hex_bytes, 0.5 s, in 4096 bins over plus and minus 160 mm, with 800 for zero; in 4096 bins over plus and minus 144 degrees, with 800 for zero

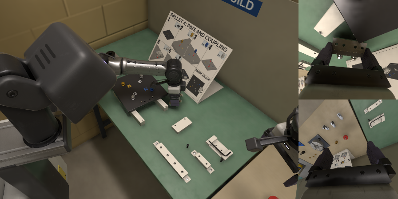R 316 502 228, 0 100 0, -26 0 96, 94. L 130 805 695, 15 99 -4, 20 0 98, 80. Base. Camera 847, 0 77 64, 100 0 0

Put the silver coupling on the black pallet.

800800800800800800000A3B66B52D80B89B97441F800800800
